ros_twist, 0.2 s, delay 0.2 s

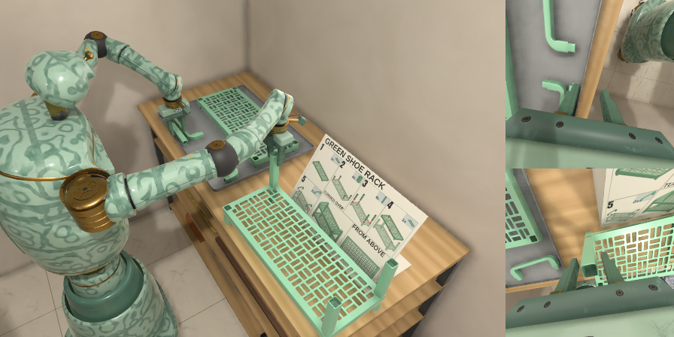R 648 -158 982, -2 0 -100, 2 -100 0, 42. L 466 256 909, -1 0 -100, -100 0 1, 40. Base. Camera 82 -936 1825, 38 63 -68, 85 -53 -1

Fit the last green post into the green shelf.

right_twist: {linear: {x: 0.004, y: 0.000, z: 0.013}, angular: {x: 0.00, y: 0.00, z: 0.00}}
right_gripper: {position: 0.042}
left_twist: {linear: {x: 0.008, y: 0.018, z: -0.009}, angular: {x: 0.00, y: 0.00, z: 0.00}}
left_gripper: {position: 0.040}
cmd_vel: {linear: {x: 0.000, y: 0.000}, angular: {z: 0.00}}
